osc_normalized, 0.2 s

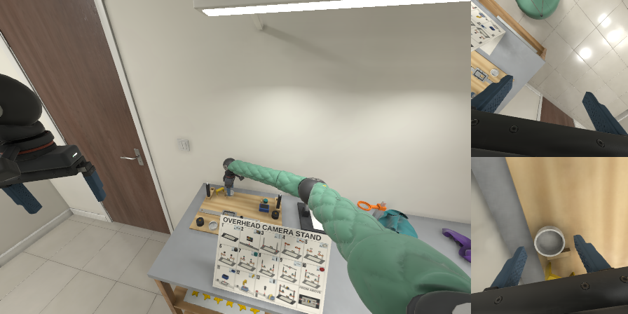R 953 -234 49, 0 0 -100, -87 50 0, 74. L 499 255 538, 0 0 -100, 0 100 0, 110. Base. Camera 152 -24 796, 83 -25 -50, -29 -96 0

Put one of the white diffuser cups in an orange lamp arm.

[0.001, 0.002, -0.064, 0.000, 0.000, 0.000, -0.35, 0.000, 0.000, 0.000, 0.000, 0.000, 0.000, -1.00, 0.000, 0.000, 0.000]
